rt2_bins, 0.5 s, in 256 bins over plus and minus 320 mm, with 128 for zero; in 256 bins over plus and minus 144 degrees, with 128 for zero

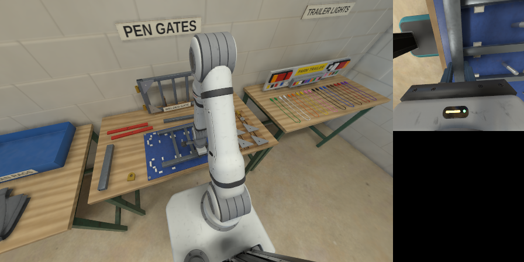R 371 -15 55, 0 0 -100, 100 0 0, 25. Base. Camera -4 126 776, 60 -20 -78, -31 -95 0

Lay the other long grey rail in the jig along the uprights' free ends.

0 129 128 117 128 128 128 255 128 128 128
